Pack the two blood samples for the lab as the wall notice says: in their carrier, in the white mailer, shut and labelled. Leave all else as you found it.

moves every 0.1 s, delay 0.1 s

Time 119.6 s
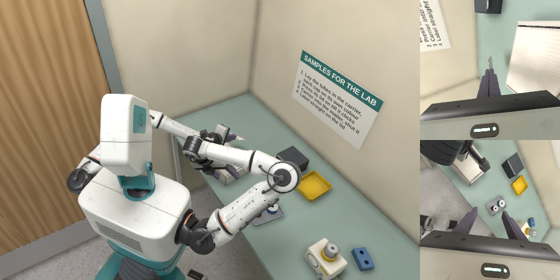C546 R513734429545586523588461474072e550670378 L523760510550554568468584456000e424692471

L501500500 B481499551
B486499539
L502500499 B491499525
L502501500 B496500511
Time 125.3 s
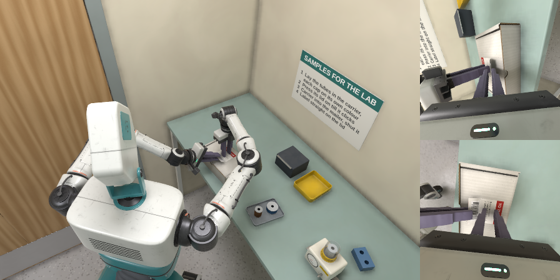C546 R518781499500600500582500558022e533710426 L506776491569554549456584469010e393705466

R500503500 L483489497500500500513
R500497499 L477489505
R498490498 L472489513499500500520
R490488493 L474489514
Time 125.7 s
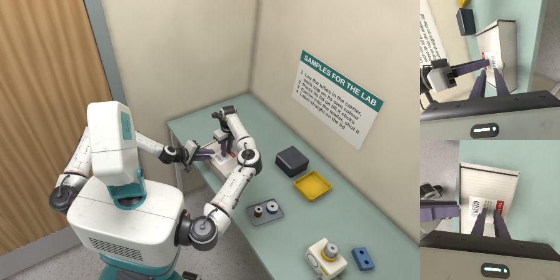C546 R518780499500600500582500558022e534709426 L496771493569554548456584469030e383699467

R483492488e506489494 L480492510
R485501489 L490496506
R491508493 L497499502
R495512496
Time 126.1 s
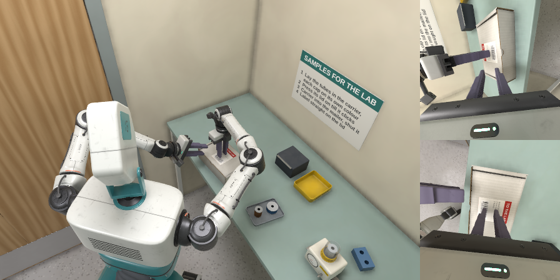C546 R512779495500600500582500558022e535707424 L491768495569554548456584469030e378697466

R498512499
R500507500
R500503500
hold
hold
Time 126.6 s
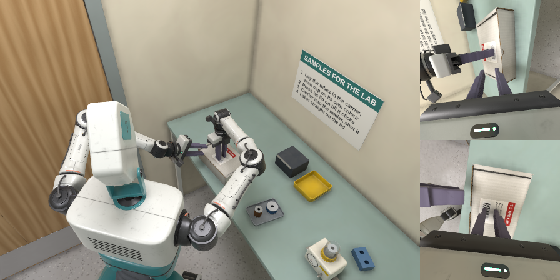C546 R511782494500600500582500557022e536708424 L491768495569554548456584469030e378697466

hold
R500496500
R501489500500500500504
R503479498
R506474493500500500519
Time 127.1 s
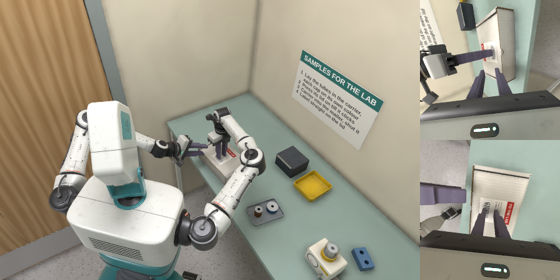C546 R512777494500600500582499558022e536706423 L491769495569554548456584469030e378697466

R514474485
R522476478500500500515
R524479475
R522482476499500500506
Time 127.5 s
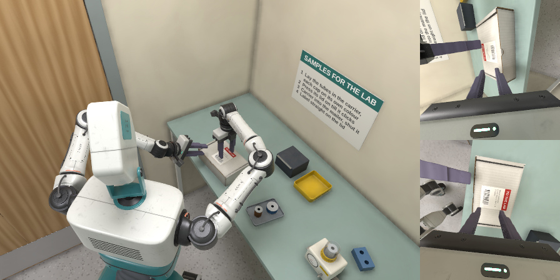C546 R518768487501600501582499557053e542702417 L491768495569554548456584469030e378697466

R517487482
R511491488
R505496493
hold
